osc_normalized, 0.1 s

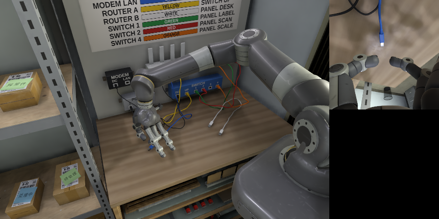R 593 160 66, -11 12 -99, -97 -23 8, 21, tips 0 -23 158, 30 123 158, 0 21 160, -30 125 157. Base. Camera 2 438 711, 68 -44 -59, -56 -82 -4

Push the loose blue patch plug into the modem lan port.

[0.011, -0.030, -0.001, 0.000, 0.000, 0.000, 0.72, 0.000, 0.000, 0.000, 0.000, 0.000, 0.000, 0.000, 0.000, 0.000, 0.000, 0.000, 0.000, 0.000, 0.000, 0.000]
